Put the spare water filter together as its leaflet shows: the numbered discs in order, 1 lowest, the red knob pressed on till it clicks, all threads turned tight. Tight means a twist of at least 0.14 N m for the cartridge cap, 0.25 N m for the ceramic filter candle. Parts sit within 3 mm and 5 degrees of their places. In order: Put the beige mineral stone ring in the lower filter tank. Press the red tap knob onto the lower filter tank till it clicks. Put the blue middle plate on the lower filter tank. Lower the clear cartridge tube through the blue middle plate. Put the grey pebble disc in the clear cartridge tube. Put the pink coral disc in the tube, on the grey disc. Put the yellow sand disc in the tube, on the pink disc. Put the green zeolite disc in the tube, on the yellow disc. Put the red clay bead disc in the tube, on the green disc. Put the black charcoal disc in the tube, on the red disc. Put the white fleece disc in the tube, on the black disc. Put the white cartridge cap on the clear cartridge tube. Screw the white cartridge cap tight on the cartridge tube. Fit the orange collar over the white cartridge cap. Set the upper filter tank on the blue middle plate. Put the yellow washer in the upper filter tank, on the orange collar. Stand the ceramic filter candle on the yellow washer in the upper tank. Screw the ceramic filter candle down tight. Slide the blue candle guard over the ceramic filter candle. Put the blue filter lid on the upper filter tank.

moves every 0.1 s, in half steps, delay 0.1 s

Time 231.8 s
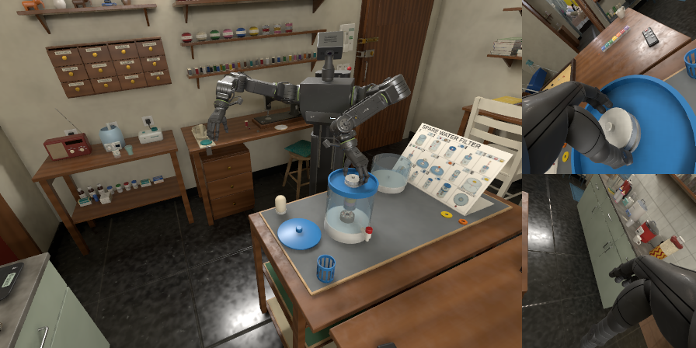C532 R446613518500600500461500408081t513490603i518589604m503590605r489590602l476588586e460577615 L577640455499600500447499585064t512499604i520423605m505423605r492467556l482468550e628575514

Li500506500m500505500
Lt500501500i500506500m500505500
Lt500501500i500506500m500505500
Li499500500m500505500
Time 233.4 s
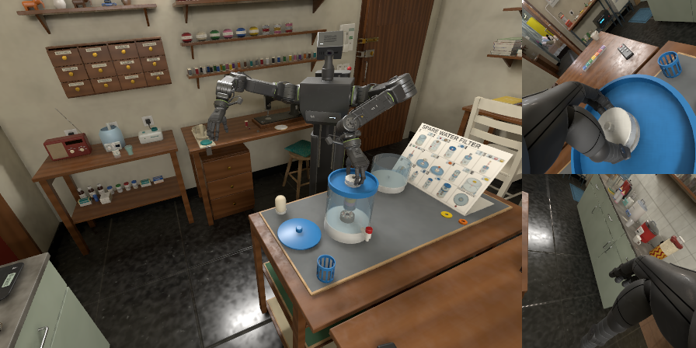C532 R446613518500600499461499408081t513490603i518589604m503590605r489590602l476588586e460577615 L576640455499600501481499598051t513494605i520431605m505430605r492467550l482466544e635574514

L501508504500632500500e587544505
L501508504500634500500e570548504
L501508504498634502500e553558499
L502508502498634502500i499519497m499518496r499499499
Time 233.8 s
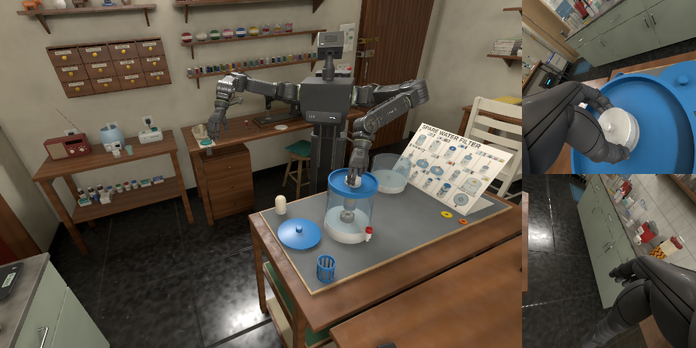C532 R446613518500600500461500408081t513490603i518589604m503590605r489590602l476588586e460577615 L576640456501600502550498587051t511494605i520431605m505430605r492466548l482465543e649580515

L502508502498634502500
L502508502498636502500
L503508504501636504500
L501510504501638504500e401548474
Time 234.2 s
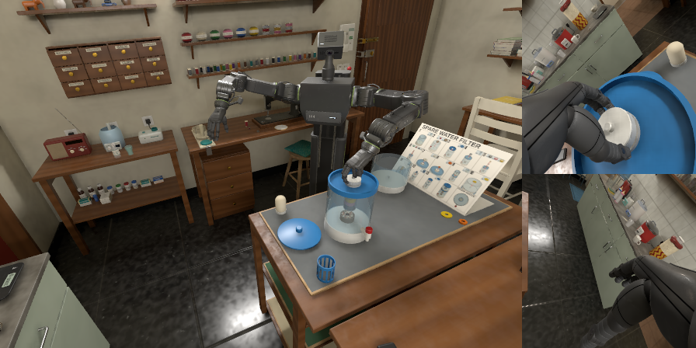C532 R446613518500600499461499408081t513490603i518589604m503590605r489590602l476588586e460577615 L576640456503600500595497531051t513494605i521431605m505431605r491465547l482465543e651590514

L501508504503616505500
L499508504501576506500
hold
L501508504t500463491i498518497m500516496r500499500
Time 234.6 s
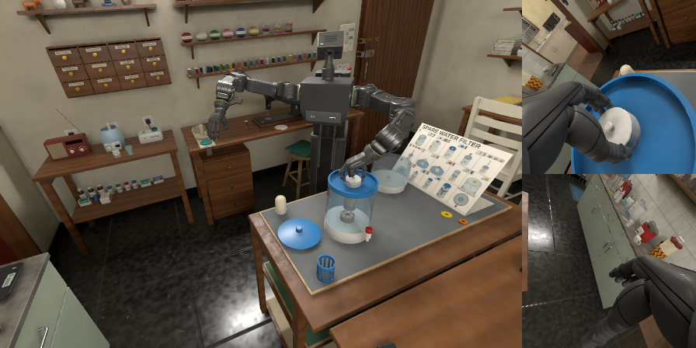C532 R446613518500600500461499408081t513490603i518589604m503590605r489590602l476588586e460577615 L576641456500600500597500475051t514495605i521432605m505431605r491465547l482465543e638596510

hold
hold
hold
L500502502t501480498i499509499m500508498
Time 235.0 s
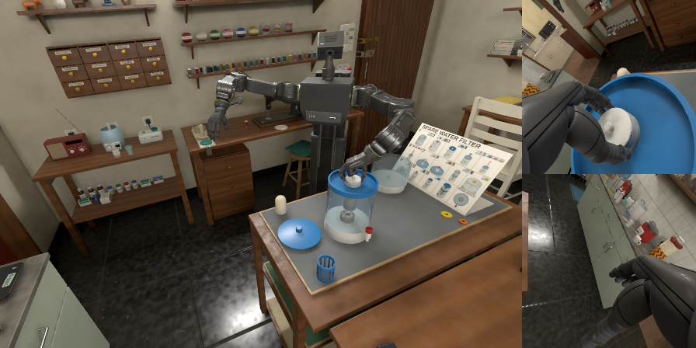C532 R446613518500600500461499408081t513490603i518589604m503590605r489590602l476588586e460577615 L576641457500600500596500472051t512495604i520432605m505431605r491464547l482465543e637597510

L500496502500500498500t501500500i500499500m500501500
L500496502500494498500t500501500m500499500
L500496502500484498500t500501500i500498500m500498500
L502496502500472500500t500501500i500498500m500498500
L502496502500456500500t500501500i500497500m500497500
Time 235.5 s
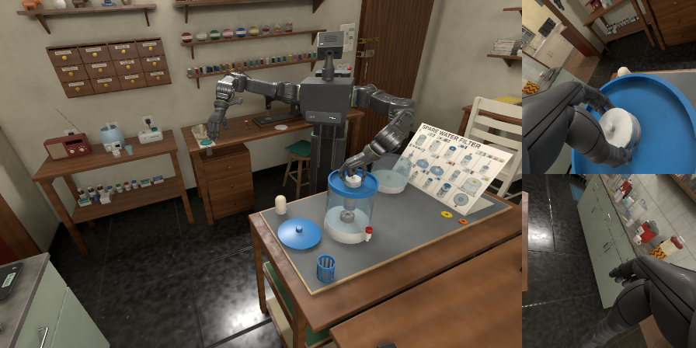C532 R446613517500600500461500408081t513490603i518589604m503590605r489590602l476588586e460577615 L576640456501600500597499475055t513498604i520430605m505430605r491464547l482465543e638596510

L504498501500428500500t500504500i500493500m500494500r500502502l500501503e564480513
L502498500500402500500t500502500r500503503
L502498502500382502500t500500501r500501505l500502505e566446523
L500498502499374504500t500498500r500500503
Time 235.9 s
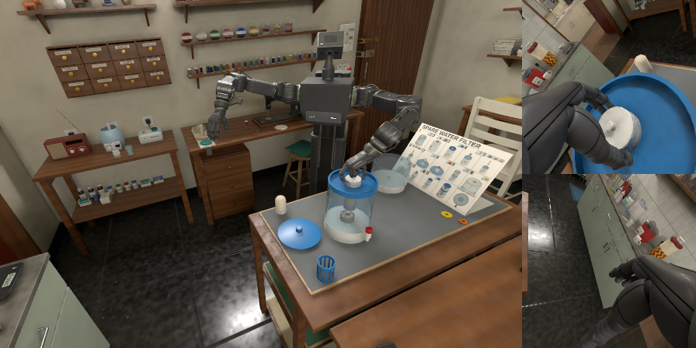C532 R446613518500600500461500408081t513490603i518589604m503590605r489590602l476588586e460577615 L576640456503600500600497509064t512501604i520424605m505424605r491466549l482466545e647593512

L501498504499370504500r500500503l500500503
L501498504499370504500l501500501e493434514
L498498502499370504500r500500502l501500501
L500496498497368505500r500500502l501500501e452474494
